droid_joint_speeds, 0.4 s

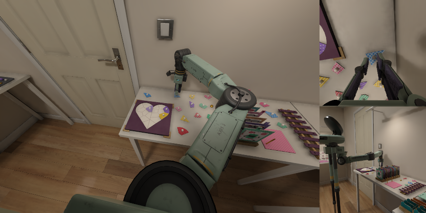R joints 38 96 -88 75 -84 93 -43, 836 -6 47, 0 0 -100, 99 -17 0, 21. Torso joints 610. Base. Head 10 48. Camera 234 14 538, 66 12 -74, 17 -98 0

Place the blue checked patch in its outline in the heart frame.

[-0.01, -0.04, -0.03, -0.02, -0.03, -0.04, -0.01, 0.82, 0.000, 0.000, 0.000, 0.000, 0.00, 0.00]
